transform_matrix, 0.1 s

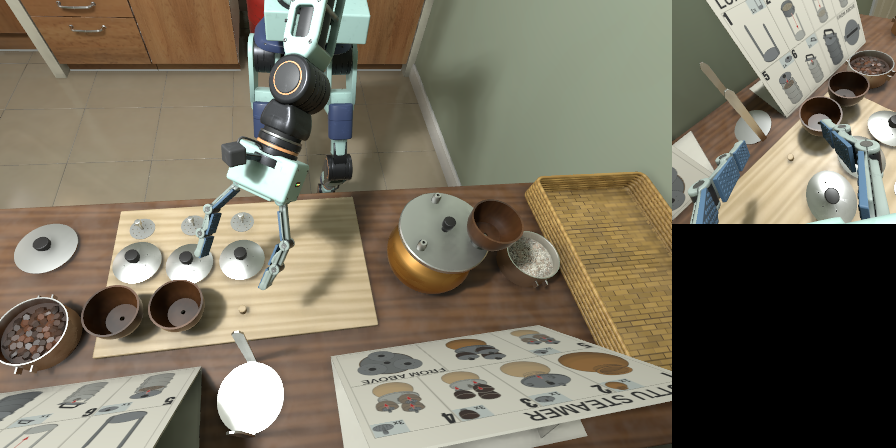R 775 -134 164, 64 -37 -67, -50 -87 1, 102. Camera 1025 -44 684, -52 12 -85, 8 99 9
matrix: 0.586 -0.500 0.637 0.775 -0.332 -0.866 -0.374 -0.134 0.739 0.007 -0.674 0.164; gripper: 0.102

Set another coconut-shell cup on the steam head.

matrix: 0.544 -0.598 0.589 0.779 -0.399 -0.802 -0.445 -0.179 0.738 0.007 -0.675 0.148
